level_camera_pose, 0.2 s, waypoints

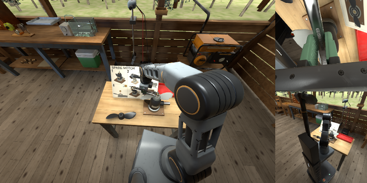R 49 523 403, -1 100 1, 30 -1 95, 17. Base. Head 17 53. Camera 752, 0 80 60, 100 0 0
R512631351499600501530499595017 B500500500 E500500

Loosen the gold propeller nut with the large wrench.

R512631348500600501519499598000 E499500
